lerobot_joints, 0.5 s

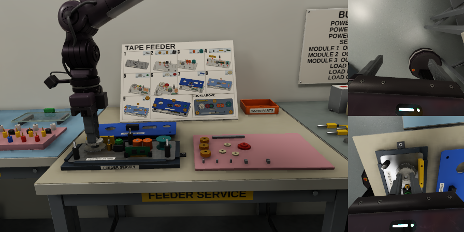R joints 65 1 -94 35 -66 -11 83, 556 -49 57, 0 0 -100, 64 -77 0, 19. L joints 74 58 -94 85 -72 -7 115, 486 356 158, 0 0 -100, 0 -100 0, 110. Torso joints 945. Base. Camera -14 278 307, 63 -71 -31, -76 -65 -4
{"right_j1.pos": 64.6, "right_j2.pos": 0.5, "right_j3.pos": -93.7, "right_j4.pos": 35.1, "right_j5.pos": -66.5, "right_j6.pos": -11.3, "right_j7.pos": 83.3, "right_grip.pos": 17, "left_j1.pos": 73.5, "left_j2.pos": 58.5, "left_j3.pos": -93.5, "left_j4.pos": 84.8, "left_j5.pos": -71.5, "left_j6.pos": -6.9, "left_j7.pos": 115.4, "left_grip.pos": 100, "t1.pos": 945.2, "forward.pos": 0.0, "left.pos": 0.0, "turn_left.pos": 0.0}

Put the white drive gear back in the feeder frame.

{"right_j1.pos": 64.2, "right_j2.pos": -0.5, "right_j3.pos": -94.1, "right_j4.pos": 33.2, "right_j5.pos": -65.9, "right_j6.pos": -10.9, "right_j7.pos": 82.5, "right_grip.pos": 27, "left_j1.pos": 73.5, "left_j2.pos": 58.5, "left_j3.pos": -93.5, "left_j4.pos": 84.7, "left_j5.pos": -71.5, "left_j6.pos": -6.9, "left_j7.pos": 115.4, "left_grip.pos": 100, "t1.pos": 945.1, "forward.pos": 0.0, "left.pos": 0.0, "turn_left.pos": 0.0}
